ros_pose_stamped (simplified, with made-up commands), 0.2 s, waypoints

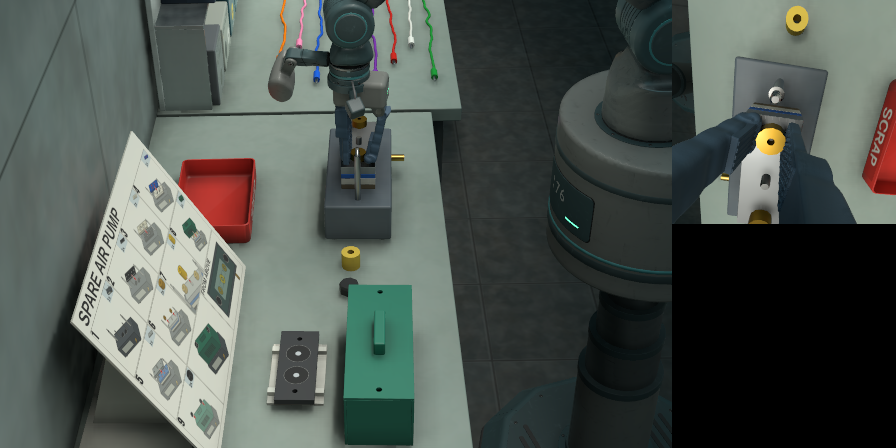R 508 -114 131, 0 0 -100, 88 -47 0, 23. Camera 965 1348 1146, -22 -77 -60, -95 30 -2
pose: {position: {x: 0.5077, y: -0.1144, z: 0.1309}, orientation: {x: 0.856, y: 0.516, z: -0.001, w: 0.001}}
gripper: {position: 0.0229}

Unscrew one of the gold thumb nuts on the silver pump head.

pose: {position: {x: 0.5084, y: -0.1135, z: 0.1307}, orientation: {x: 0.843, y: 0.539, z: -0.001, w: 0.001}}
gripper: {position: 0.0000}
